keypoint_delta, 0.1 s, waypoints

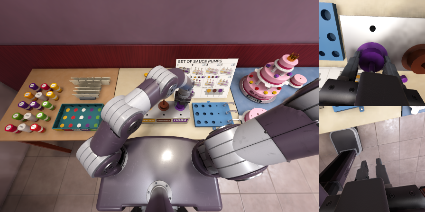R 412 563 133, 0 100 0, 100 0 0, 21. L 140 751 410, 0 100 -1, -99 0 15, 53. Base. Head 0 62. Camera 881, 0 88 47, 100 0 0

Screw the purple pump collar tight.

R499500501502500499502500499 L499501500512500506492499494 B500501500 E503500
